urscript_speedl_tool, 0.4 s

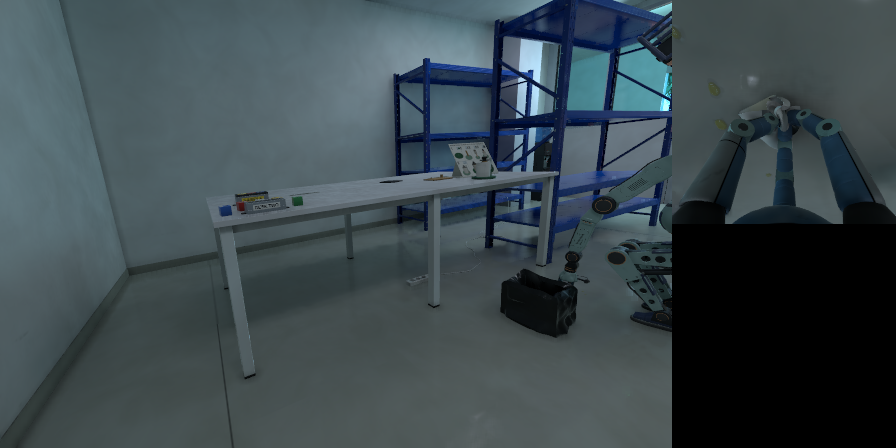R 1409 929 1665, -7 100 6, -99 -6 -11, 3, tips 0 -8 148, 8 6 148, -8 6 148. Base. Camera 947, -2 22 98, 100 7 0

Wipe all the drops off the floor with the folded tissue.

speedl(in_tool([-0.004, -0.080, -0.004, 0.06, 0.03, 0.14]), a=5)
rq_move(255)
set_thumb([0.000, 0.000, 0.000])
set_index([0.000, 0.000, 0.000])
set_middle([0.000, 0.000, 0.000])
set_base([0.000, 0.000, 0.000])
